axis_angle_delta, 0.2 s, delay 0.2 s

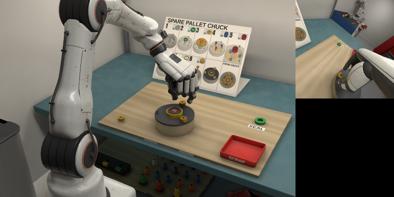R 613 -35 106, 1 0 -100, 2 -100 0, 22, tips 22 36 176, 21 97 178, 9 62 105, -14 57 94, -30 56 84. Base. Camera -450 -595 776, 72 49 -49, 53 -85 -6

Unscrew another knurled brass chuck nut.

position: 0.1 0.1 -0.2; rotation: 0.00 0.01 -1.00 46.7; gripper: 2.2; thumb: 0.0 0.0 0.0; index: 0.0 -0.1 0.0; middle: 0.0 0.0 0.0; ring: 0.0 0.0 -0.1; little: 0.0 0.0 0.0
base: 0.0 0.0 0.0
